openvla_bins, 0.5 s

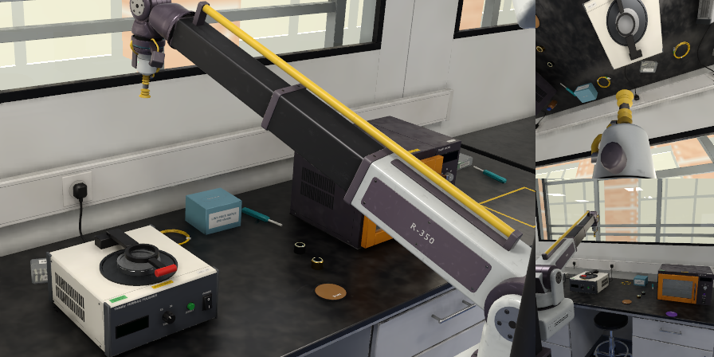R -258 -173 1635, -12 91 39, -83 13 -55, 40. Camera 954, 6 -93 -37

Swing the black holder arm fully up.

143 213 120 138 168 185 255
